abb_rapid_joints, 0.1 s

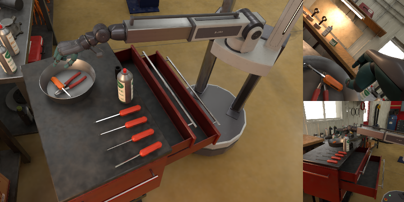R joints 39 96 295 15 -27 -22, 823 -586 1109, 44 -35 -83, 75 -38 55, 20, tips 15 20 122, 15 74 123, 7 36 87, -9 32 79, -19 32 71. Torso joints 630. Camera 1279 128 1902, -53 -28 -80, -54 84 6
MoveAbsJ [39.3,96.4,294.5,14.9,-26.7,-21.5], vmax, fine, tool0;
g_MoveTo 19.6;
Set_thumb [15.1,20.5,122.3];
Set_index [15.2,73.6,123.3];
Set_middle [6.5,36.4,86.7];
Set_ring [-8.7,31.8,78.7];
Set_little [-18.6,32.2,70.8];
Set_torso [630.2];

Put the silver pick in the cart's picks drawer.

MoveAbsJ [39.3,95.8,297.5,15.8,-26.5,-22.9], vmax, fine, tool0;
g_MoveTo 19.4;
Set_thumb [15.0,20.4,122.2];
Set_index [15.2,74.2,123.3];
Set_middle [6.5,36.4,86.6];
Set_ring [-8.6,31.2,78.8];
Set_little [-18.0,32.3,70.8];
